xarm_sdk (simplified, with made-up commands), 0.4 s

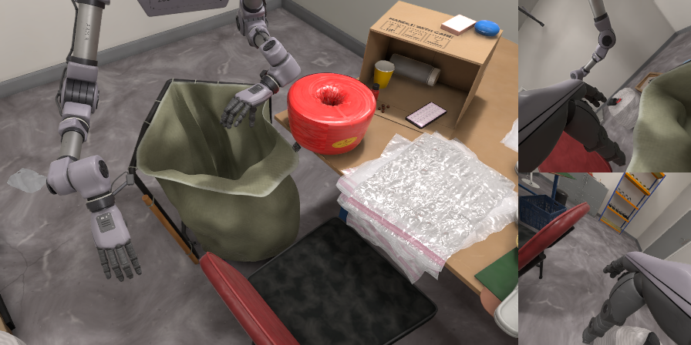R 621 -289 802, 7 7 -100, 99 12 8, 96, tips 15 -12 123, 26 105 124, 5 106 125, -16 106 122, -40 102 103. L 251 96 839, 26 -38 -89, -20 88 -43, 93, tips 15 7 125, 25 -101 125, 5 -101 125, -16 -101 122, -39 -97 106. Base. Camera 1310 -186 1746, -66 22 -72, 30 95 2
right.set_servo_cartesian([620.7, -288.5, 801.5, 175.5, -3.2, 97.4])
right.set_gripper_position(850)
right.move_thumb(15.0, -12.0, 123.1)
right.move_index(25.9, 105.4, 124.4)
right.move_middle(5.0, 106.3, 125.3)
right.move_ring(-16.1, 106.2, 121.7)
right.move_little(-39.7, 102.0, 103.2)
left.set_servo_cartesian([251.5, 95.8, 838.6, -154.0, 8.6, -163.1])
left.set_gripper_position(824)
left.move_thumb(15.4, 7.2, 124.5)
left.move_index(25.4, -100.6, 125.4)
left.move_middle(5.0, -101.0, 125.4)
left.move_ring(-15.6, -100.9, 122.1)
left.move_little(-38.7, -97.2, 105.7)
base.move(0.0, 0.0, 0.0)

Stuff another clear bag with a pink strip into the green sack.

right.set_servo_cartesian([620.8, -288.4, 801.5, 175.5, -3.2, 97.4])
left.set_servo_cartesian([336.0, 138.0, 876.3, -155.3, 11.4, -161.6])
left.set_gripper_position(821)
left.move_thumb(15.0, 7.0, 124.8)
left.move_index(25.7, -100.8, 125.4)
left.move_middle(5.0, -100.5, 125.3)
left.move_ring(-15.8, -100.8, 122.1)
left.move_little(-38.6, -98.7, 105.4)
base.move(0.0, 0.1, 0.0)
